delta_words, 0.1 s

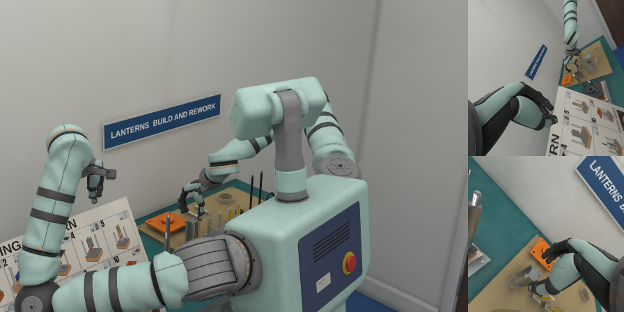R -73 850 1614, 0 100 -1, -73 0 68, 46, tips 13 10 105, 20 69 105, 6 69 105. L -264 633 1261, 1 99 17, -5 17 -98, 9, tips 13 -29 105, 18 -50 105, 4 -50 106. Base. Camera 957, 2 39 92, 100 -5 0

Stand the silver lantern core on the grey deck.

R down 3 tipaway 0 open 1t500500500i500500500 L right 0 close 1i500500499m500500500 B500500500
